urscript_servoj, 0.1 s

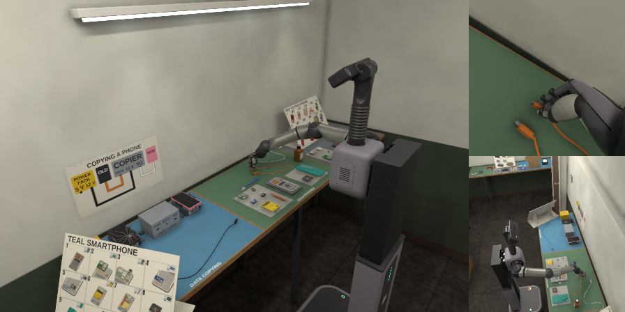R joints 90 17 54 51 77 38 -102, 699 -123 27, 6 14 -99, 92 -38 0, 2, tips 12 32 105, 21 45 106, 5 49 105, -8 34 50. Torso joints 813. Base. Camera -384 1112 917, 63 -64 -44, -73 -69 -5
servoj([1.5776, 0.3027, 0.9407, 0.8849, 1.3393, 0.6640, -1.7800])
rq_move(249)
set_thumb([0.012, 0.032, 0.105])
set_index([0.021, 0.045, 0.106])
set_middle([0.005, 0.049, 0.105])
set_ring([-0.008, 0.034, 0.050])
set_torso([0.813])
set_base([0.000, 0.000, 0.0000])

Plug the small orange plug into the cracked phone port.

servoj([1.6892, 0.3604, 0.9447, 1.0120, 1.3414, 0.7216, -1.7623])
rq_move(255)
set_thumb([0.014, 0.045, 0.101])
set_index([0.019, 0.037, 0.103])
set_middle([0.005, 0.044, 0.104])
set_ring([-0.008, 0.035, 0.048])
set_base([0.000, 0.000, 0.0001])
